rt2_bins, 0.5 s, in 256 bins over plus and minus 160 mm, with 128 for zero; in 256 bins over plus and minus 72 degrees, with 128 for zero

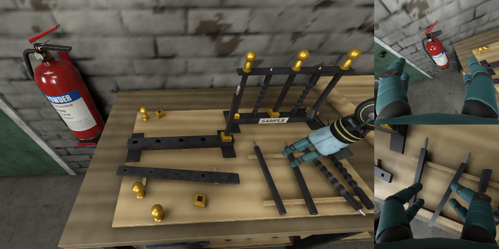R 404 -354 108, 17 24 -96, 31 -93 -18, 51, tips 19 -34 131, 19 34 131, -19 34 131, -19 -34 131. L 395 458 462, 86 6 -51, -14 -93 -35, 112, tips 19 66 131, 19 -66 131, -19 -66 131, -19 66 131. Base. Head -3 46. Camera 131 -3 546, 69 -3 -72, -4 -100 0

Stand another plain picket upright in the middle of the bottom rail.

0 115 118 102 112 141 95 138 128 128 128 128 128 128 128 128 128 128 128 128 128 128 128 128 128 128 0 128 128 128 128 128 128 128 128 128 128 128 128 128 128 128 128 128
